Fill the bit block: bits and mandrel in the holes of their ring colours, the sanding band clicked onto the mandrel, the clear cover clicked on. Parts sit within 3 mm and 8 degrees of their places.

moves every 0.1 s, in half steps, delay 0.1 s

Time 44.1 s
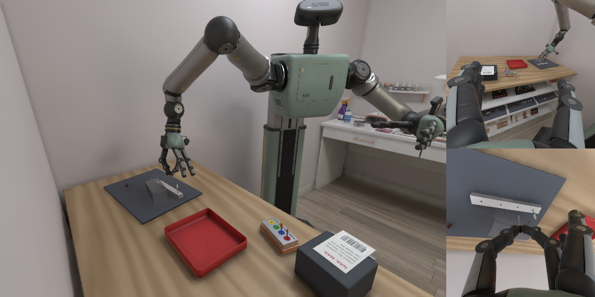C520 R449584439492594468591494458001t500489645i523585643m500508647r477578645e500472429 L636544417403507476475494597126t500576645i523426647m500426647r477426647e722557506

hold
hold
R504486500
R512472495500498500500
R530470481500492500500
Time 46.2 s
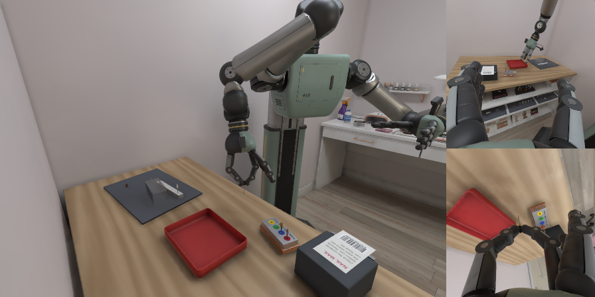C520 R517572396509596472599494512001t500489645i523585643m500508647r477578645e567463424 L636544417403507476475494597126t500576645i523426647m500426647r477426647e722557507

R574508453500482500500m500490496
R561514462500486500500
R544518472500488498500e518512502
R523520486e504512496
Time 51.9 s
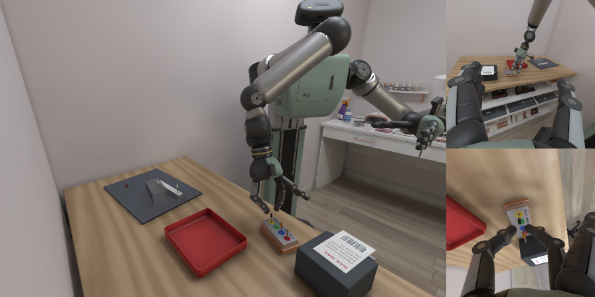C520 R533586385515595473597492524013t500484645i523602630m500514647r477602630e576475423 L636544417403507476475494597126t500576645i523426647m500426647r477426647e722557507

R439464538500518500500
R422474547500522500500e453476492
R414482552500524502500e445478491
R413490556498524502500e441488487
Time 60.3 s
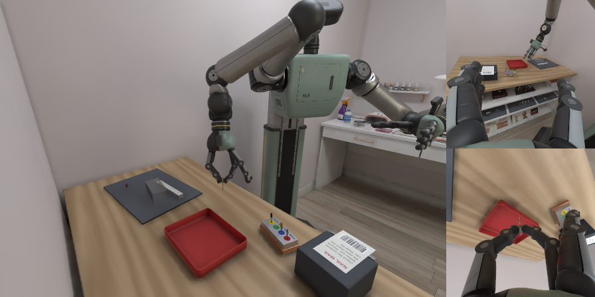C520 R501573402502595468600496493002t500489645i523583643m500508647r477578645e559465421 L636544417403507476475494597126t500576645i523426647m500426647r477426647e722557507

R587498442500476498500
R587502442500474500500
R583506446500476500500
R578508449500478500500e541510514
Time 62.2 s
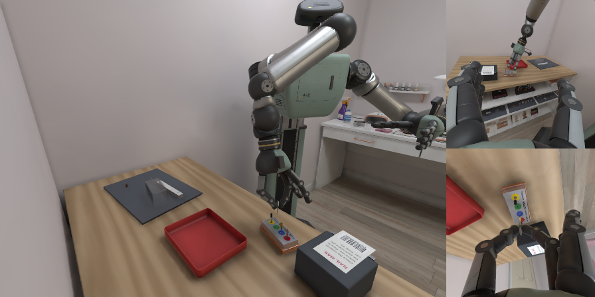C520 R536580379512595471596496527001t500489645i523583643m500508647r477578645e581472426 L636544417403507476475494597126t500576645i523426647m500426647r477426647e722557507

hold
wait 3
R500512502500502504500
R502526502503502506500
R502532502
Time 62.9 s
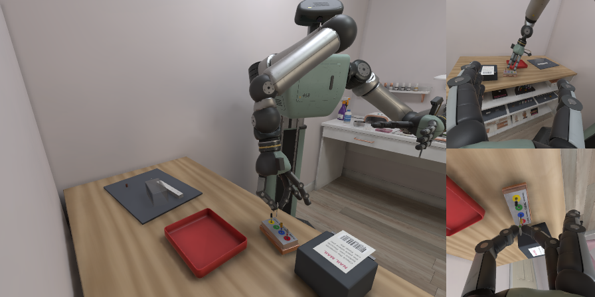C520 R536582379510595472597497526001t500489645i523583643m500508646r477578645e582473426 L636544417403507476475494597126t500576645i523426647m500426647r477426647e722557507

R498532502500500502500
R496526502
R498520502
R498514502
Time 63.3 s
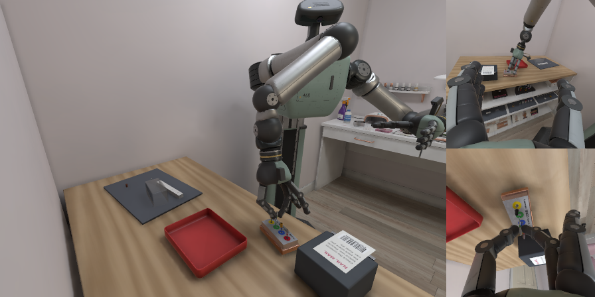C520 R536588379509596472597499526001t500489645i523583643m500508646r477578645e583478425 L636544417403507476475494597126t500576645i523426647m500426647r477426647e722557507

R498514502
R498512502
R498512502
R498508502m500494497
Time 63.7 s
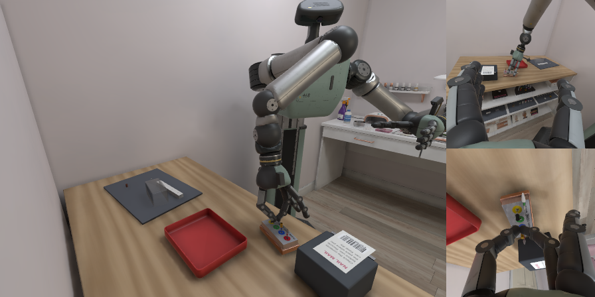C520 R536592379509596472597498526000t500491644i523583643m500504645r477578645e582480424 L636544417403507476475494597126t500576645i523426647m500426647r477426647e722557507

R498506502t500499501i500519486m500502502r500524484
Rt500502501m500500502
Rt500503501
Rt500504500m500498500r500508494
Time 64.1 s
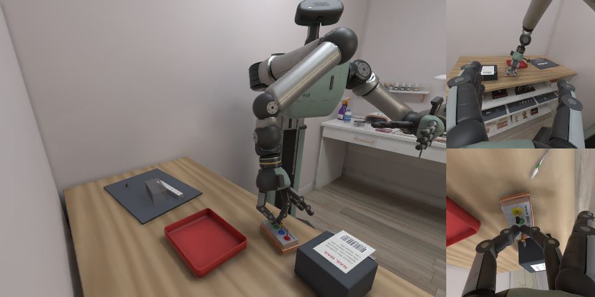C520 R536593379509596472597498526000t500490645i523598633m500506647r477598633e582481424 L636544417403507476475494597126t500576645i523426647m500426647r477426647e722557507

R498494502t500503499m500494498r500502499
R498486502t500504498i500498501m500492497r500498502
R500472502i500496503m500493497r500494505
R500462500i500496503r500494505
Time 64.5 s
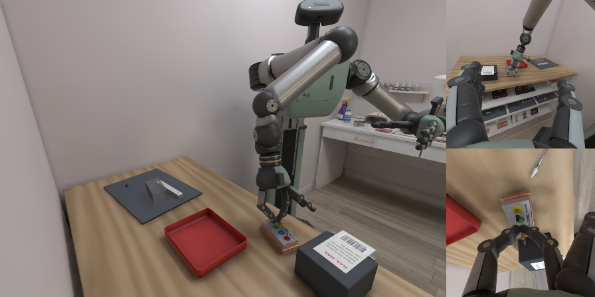C520 R536591379509596472597499526000t500491645i523600631m500505647r477601631e583480424 L636544417403507476475494597126t500576645i523426647m500426647r477426647e722557507

R500460500i500494505r500494505
R498462502i500494504r500494504
R498468500t500503498i500494504r500496503
R498478502r500497502
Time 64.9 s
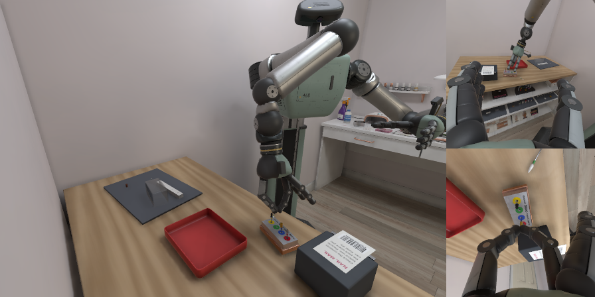C520 R536583379509596472597499526000t500491645i523594636m500505647r477593637e584475426 L636544417403507476475494597126t500576645i523426647m500426647r477426647e722557507

R498486502i500498501m500495497r500498501
Rt500503499i500499501
Rm500495498
Rm500495498
hold
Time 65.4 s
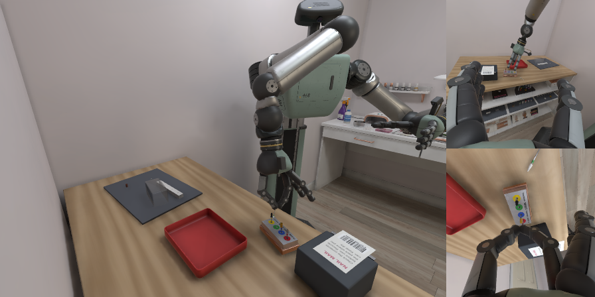C520 R536580379509596472597499526000t500491645i523591638m500505647r477591638e584473427 L636544417403507476475494597126t500576645i523426647m500426647r477426647e722557507

Rt500497501i500501500m500501501r500501499
Rt500478506i500504497m500522506r500505497
Rt500459507i500508494m500543506r500508495
R500498500t500445502i500508493m500556501r500510492
Rt500455498i500508493m500545497r500507494
Rt500469494i500505496m500533493
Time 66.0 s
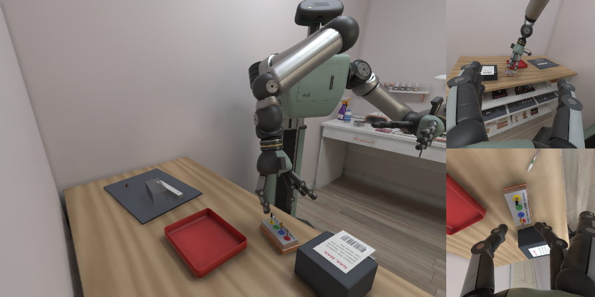C520 R536580379509596472597499526066t500458653i523598633m500542654r477599632e584473427 L636544417403507476475494597126t500576645i523426647m500426647r477426647e722557507

Rt500480493m500517495r500503498
hold
Rt500495497m500502498r500503497
R498500504500496500500t500502498m500496499
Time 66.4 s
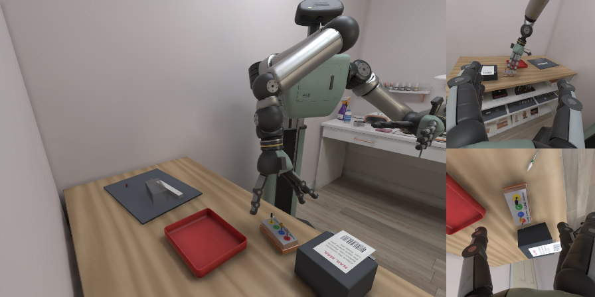C520 R536580379509596472597499526126t500427646i523603629m500574647r477601631e584473427 L636544417403507476475494597126t500576645i523426647m500426647r477426647e722557507

R498500504500490502500t500506499m500492499
R499498506501484506500t500509500m500491500
R499498508501476508500t500510500m500490500
R499498512501468510500t500509500m500490500
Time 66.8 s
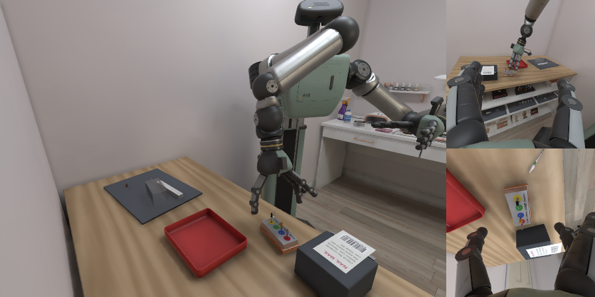C520 R536580379509596473595500532117t500432645i523603629m500566647r477602629e584474427 L636544417403507476475494597126t500576645i523426647m500426647r477426647e722557507

R501498514499462510500t500508500m500489500
R501498516499456512500t500506500m500489500
R499498516501452512500t500506499m500489500
R501500516501452512500t500506499m500488497e498492502
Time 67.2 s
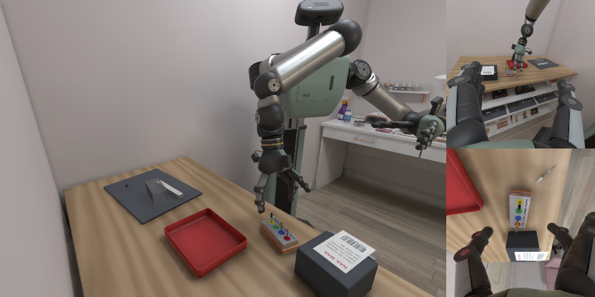C520 R537580382508597476581508558094t500441646i523603629m500553647r477602629e587475428 L636544417403507476475494597126t500576645i523426647m500426647r477426647e722557507

R501500516501452512500t500507499m500488492e494480505
R501498516501452512500t500508500m500489489e492478505
R501498516501452510500t500509499m500490487e494482505
R501498516501452510500t500509496m500490491e492482505
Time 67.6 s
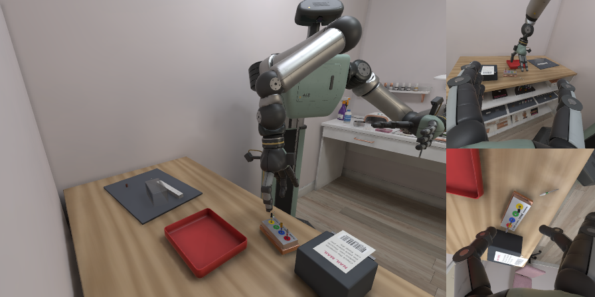C520 R537580385506598480554513583071t500448645i523603629m500538640r477602629e586472429 L636544417403507476475494597126t500576645i523426647m500426647r477426647e722557507

R501498516503450510500t500510492m500490495e494482505
R501498516503450510500t500509489m500490498e492480505
R502500518503450510500t500509487m500490499e492484505
R499500516503452508500t500509491m500495500e498492502
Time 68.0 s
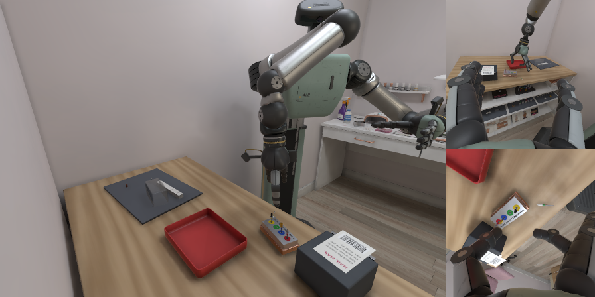C520 R538580388505599484519514597047t500460638i523603629m500526631r477602629e585468430 L636544417403507476475494597126t500576645i523426647m500426647r477426647e722557507

R499500516503452508500t500509495m500495500e496490502
R501502516503450508500t500508498m500496500e496492502
R501502516503450506500t500507500e498494502
R501502514503450506500t500506500e494490503
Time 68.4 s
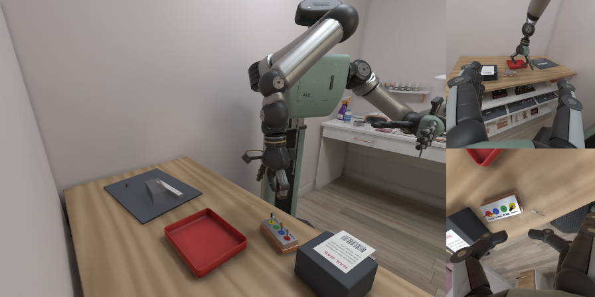C520 R538581392504599489482512598030t500471628i523603629m500519631r477602629e584465431 L636544417403507476475494597126t500576645i523426647m500426647r477426647e722557507

R501506514503450506500t500506500e498496500
R501506514503452506500e504506500
R501508514502450504500t500504500e496500498
R501510514504450504500t500504500e494500497
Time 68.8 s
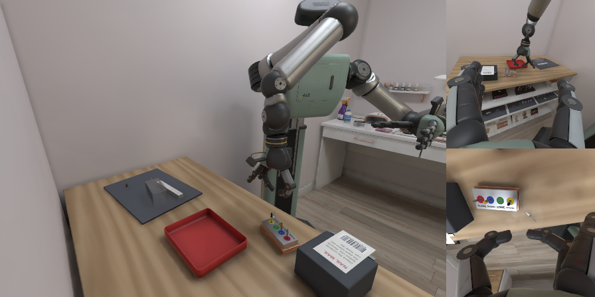C520 R538582395502600493447507584022t500477629i523603629m500517630r477602629e584464432 L636544417403507476475494597126t500576645i523426647m500426647r477426647e722557507

R499510512504450504500t500500499m500497499r500499501e502508496
R499512510504450504500t500499500m500500501r500501500
R499512508504450502500t500499500m500500501
R499520506502456502500t500503500i500499501m500498499r500498501
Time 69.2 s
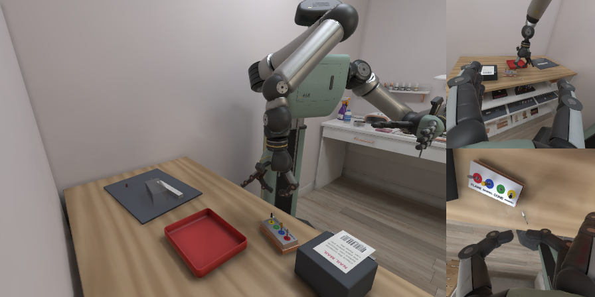C520 R538585397501600497419502559019t500479628i523603629m500516630r477603629e585466431 L636544417403507476475494597126t500576645i523426647m500426647r477426647e722557507

R499534508502466502500t500503500i500499500m500501500r500499500
R499548508502480500500m500501500r500502498
R499556506500492500500i500501499r500502498
R498552502i500502498e490534481
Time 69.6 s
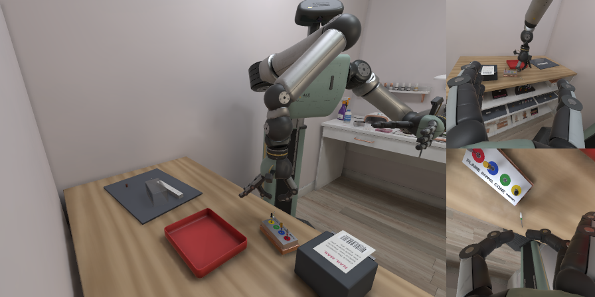C520 R539592398500600500407500536017t500481629i523600632m500516630r477599632e586473429 L636544417403507476475494597126t500576645i523426647m500426647r477426647e722557507

R498538502r500503497
R498522502i500504496r500503498
R500512502i500503497
Ri500503498r500504496
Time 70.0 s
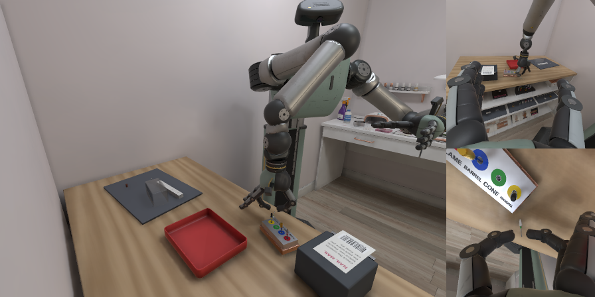C520 R539601398500600500406500535017t500482629i523599632m500517631r477599633e585478426 L636544417403507476475494597126t500576645i523426647m500426647r477426647e722557507

hold
Ri500504496r500502498
Ri500502498
hold
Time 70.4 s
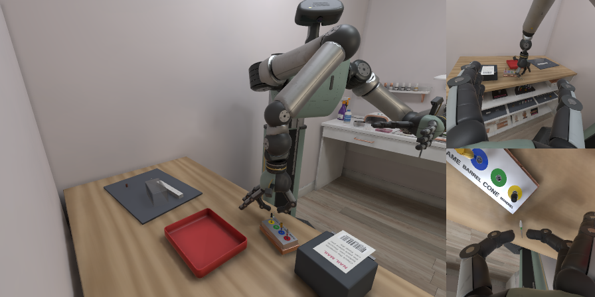C520 R539601398500600500406500535017t500482629i523601631m500517631r477602629e585479426 L636544417403507476475494597126t500576645i523426647m500426647r477426647e722557507

hold
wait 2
R496506502
R494514503500502500500
R494520503
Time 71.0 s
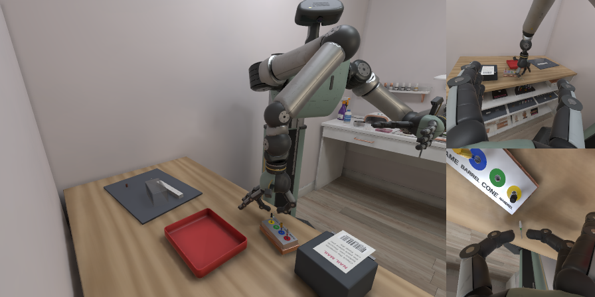C520 R539602398500600500406500535017t500482629i523602629m500517631r477603629e585479425 L636544417403507476475494597126t500576645i523426647m500426647r477426647e722557507

R496524502500502500500
R498522502
R500516502
R500508502
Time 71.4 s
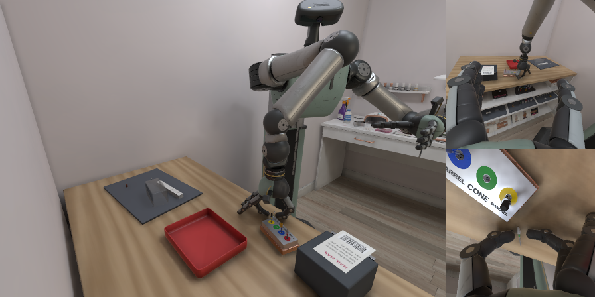C520 R538607398500600500407500536017t500482629i523602629m500517631r477603629e584483424 L636544417403507476475494597126t500576645i523426647m500426647r477426647e722557507

hold
R498500502
hold
hold
R498500502
R498502502
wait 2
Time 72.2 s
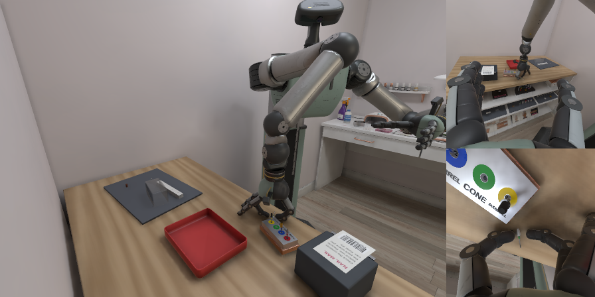C520 R538608398500600500407500536017t500482629i523602629m500516630r477603629e584484423 L636544417403507476475494597126t500576645i523426647m500426647r477426647e722557507

Rt500502500m500499500
Rt500505500m500495500
R500502502
Rt500504500
Rt500503500m500496500
Rt500503501m500496501
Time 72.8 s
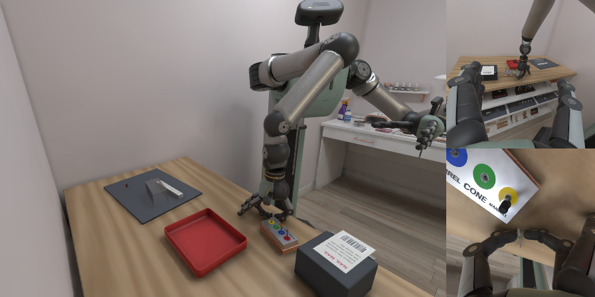C520 R538608398500600500407500536008t500486629i523603629m500512630r477603629e584484423 L636544417403507476475494597126t500576645i523426647m500426647r477426647e722557507

Rt500503501m500496501
Rt500504500m500496500
Rt500504500m500495500
Rt500500499m500499499
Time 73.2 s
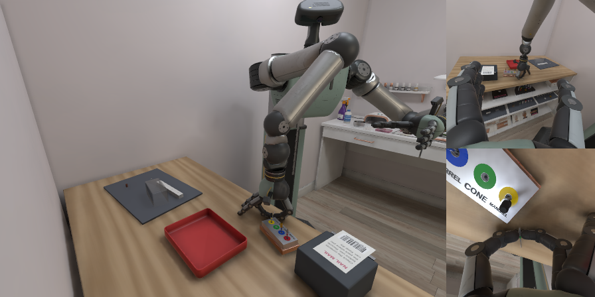C520 R538608398500600500407500536001t500489629i523603629m500508630r477603629e584484424 L636544417403507476475494597126t500576645i523426647m500426647r477426647e722557507

Rt500501498i500496503m500496497r500496503
Ri500494505r500494505
Rt500502499i500494505m500495498r500494505
R500502502500500498500i500494505m500496499r500494505
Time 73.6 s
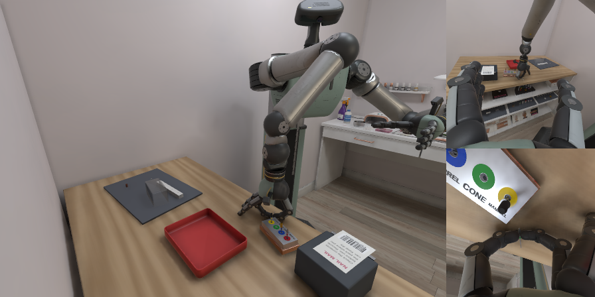C520 R538608398499600500407499536000t500489628i523601630m500507629r477600631e584484423 L636544417403507476475494597126t500576645i523426647m500426647r477426647e722557507

Ri500494505r500494505
R500502500t500503499i500494505m500496498r500494505
Ri500494505r500494505
hold
hold
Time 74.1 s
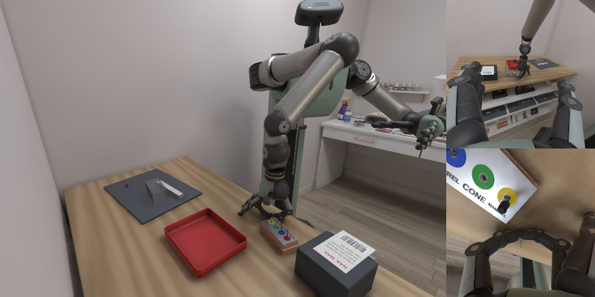C520 R538608398499600500407499536000t500489629i523600632m500507630r477599633e584484424 L636544417403507476475494597126t500576645i523426647m500426647r477426647e722557507

Ri500494505r500494505
hold
hold
Ri500493506r500493505
hold
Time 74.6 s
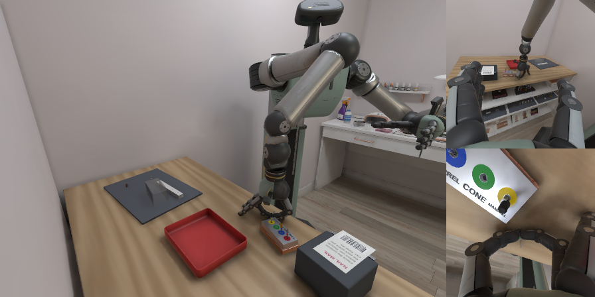C520 R538608399498600501407498536000t500489629i523599633m500507630r477598634e584484424 L636544417403507476475494597126t500576645i523426647m500426647r477426647e722557507

hold
R502500500
R502494500i500494505r500493505
R500490500
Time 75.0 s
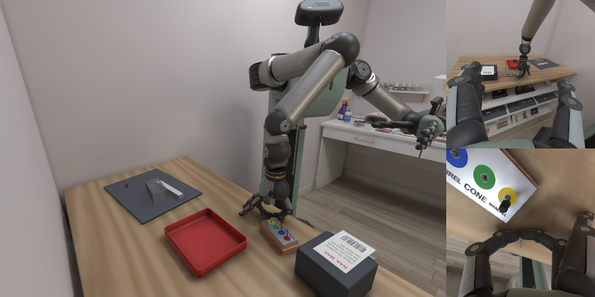C520 R538607398498600501407498536000t500489629i523596635m500507630r477595635e585484424 L636544417403507476475494597126t500576645i523426647m500426647r477426647e722557507

R500484502r500493504
R498480502
R498478500r500495503
R498476500r500494503
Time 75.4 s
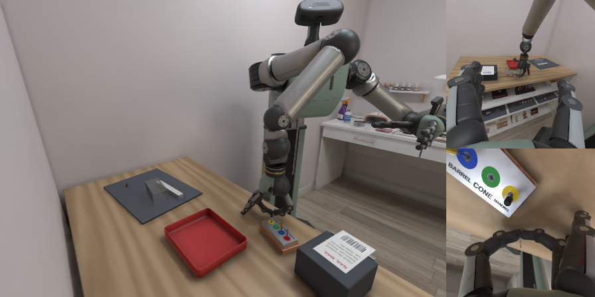C520 R538604399500600500407500536000t500489629i523592638m500507630r477587640e584482425 L636544417403507476475494597126t500576645i523426647m500426647r477426647e722557507

R498474500
R498482502
hold
hold
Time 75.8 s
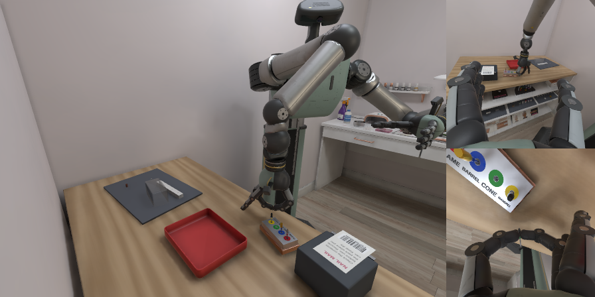C520 R538600399500600500407500536000t500489629i523591638m500507630r477582643e585479426 L636544417403507476475494597126t500576645i523426647m500426647r477426647e722557507

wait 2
R500488500
R500474500e497478506
R498456500
R494442503
